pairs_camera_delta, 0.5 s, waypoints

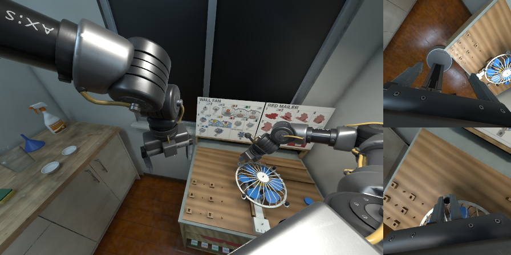R 293 180 740, -21 52 83, 83 -35 43, 14. L -67 106 401, 0 78 63, 93 -23 29, 110. Base. Head -22 39. Camera 1637, 0 -78 -63

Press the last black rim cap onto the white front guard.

R: position x=-1 y=+16 z=+13 rotation rx=+0.4 ry=-0.4 rz=+0.3 grip=-14 | L: position x=-1 y=+0 z=+1 rotation rx=+0.0 ry=+0.1 rz=+0.0 | base forward=+0 left=+0 turn_left=+0.0
